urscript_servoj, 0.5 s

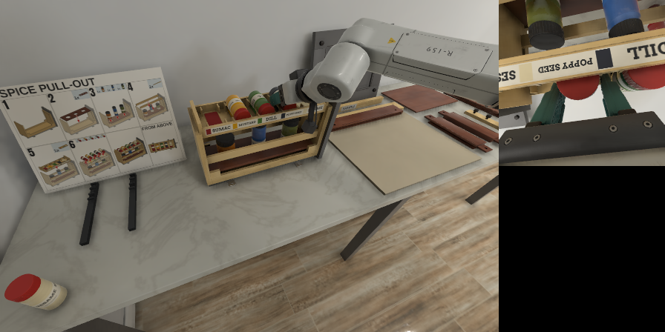R joints 61 89 -87 94 -126 49 -135, 992 -108 220, 81 1 -59, -2 100 0, 50. Torso joints 380. Base. Head -20 46. Camera 518 167 502, 65 -24 -72, -34 -94 0
servoj([1.0586, 1.5482, -1.5232, 1.6393, -2.1949, 0.8618, -2.3613])
rq_move(120)
set_torso([0.380])
set_base([0.000, 0.000, 0.0000])
set_head([-0.3492, 0.8025])

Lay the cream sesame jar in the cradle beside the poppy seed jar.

servoj([1.1077, 1.5886, -1.4149, 1.7604, -2.0674, 0.9607, -2.2432])
set_head([-0.3496, 0.8037])
